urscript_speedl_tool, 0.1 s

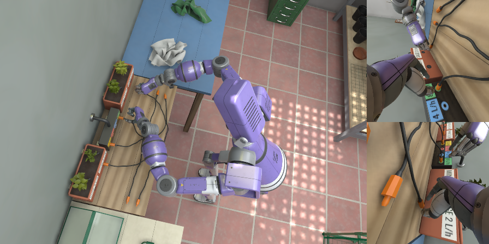R -68 1513 829, -65 64 41, -56 -5 -83, 15, tips 14 25 125, 15 68 125, 6 43 74, -10 40 66. L -110 1446 610, -75 64 13, -17 0 -99, 16, tips 15 -25 124, 15 -68 125, 6 -44 74, -10 -41 66. Base. Camera 1541, 12 92 38, 99 -13 0

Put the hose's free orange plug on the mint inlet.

speedl(in_tool([0.032, -0.007, 0.026, 0.00, 0.00, 0.00]), a=5) # right
rq_move(214) # right
set_thumb([0.000, 0.000, 0.000]) # right
set_index([0.000, 0.000, 0.000]) # right
set_middle([0.000, 0.000, 0.000]) # right
set_ring([0.000, 0.000, 0.000]) # right
speedl(in_tool([0.000, 0.000, 0.000, 0.00, 0.00, 0.00]), a=5) # left
rq_move(212) # left
set_thumb([0.000, 0.000, 0.000]) # left
set_index([0.000, 0.000, 0.000]) # left
set_middle([0.000, 0.000, 0.000]) # left
set_ring([0.000, 0.000, 0.000]) # left
set_base([0.000, 0.000, 0.00])
